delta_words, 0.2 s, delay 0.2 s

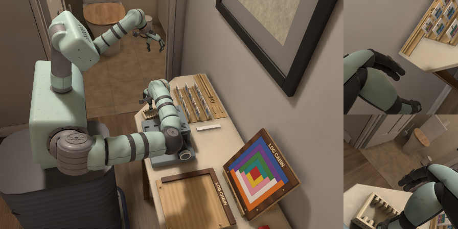R -71 923 991, -4 100 3, -36 -4 93, 67, tips 13 -1 104, 18 79 106, 3 79 105. L -52 842 1336, 0 100 0, -100 0 0, 48, tips 13 -9 104, 17 -69 105, 3 -69 105. Base. Camera 1013, 3 71 71, 100 -5 0

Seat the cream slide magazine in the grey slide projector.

R right 1 down 50 away 3 tipnear 3 ccw 4 tipright 3t499500500i500500500m500500500 L up 1 near 1 close 1t500500500i500500500m500499500 B500500500
